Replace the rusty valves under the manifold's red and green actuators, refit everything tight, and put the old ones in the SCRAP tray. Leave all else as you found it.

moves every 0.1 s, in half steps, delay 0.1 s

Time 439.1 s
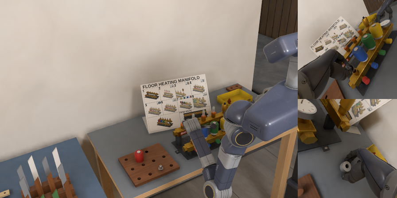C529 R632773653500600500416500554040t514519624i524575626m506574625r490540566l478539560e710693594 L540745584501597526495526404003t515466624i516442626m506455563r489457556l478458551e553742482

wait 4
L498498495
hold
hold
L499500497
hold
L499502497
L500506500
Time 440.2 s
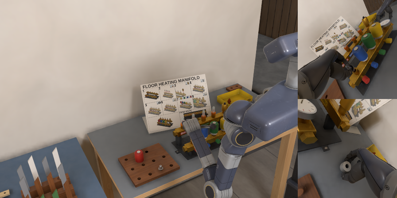C529 R632773653500600500416500554040t514519624i524575626m506574625r490540566l478539560e710693594 L539745584501597526495526404003t515466624i516442626m506455563r489457556l478458551e553742482

L500510500
L500510500
L500504496
L501502494
L502500496491500500500
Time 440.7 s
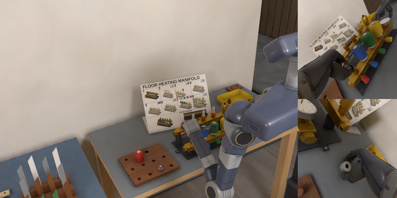C529 R632773653500600500416500554040t514519624i524575626m506574625r490540566l478539560e710693594 L539747584501597526495526404003t515466624i516442626m506455563r489457556l478458551e556742481

L499500502479500501500
L499500506475500501500t500492498
L498502508475500501500
L500504509477500502500
L500504509481500502500
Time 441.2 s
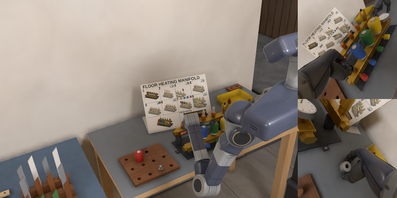C529 R632773653500600500416500554040t514519624i524575626m506574625r490540566l478539560e710693594 L539748585500600507494507400003t515466624i516442626m506455563r489457556l478458551e537736489

L500506504489500499500
L500508500
L501508498
L499508497
L499508497
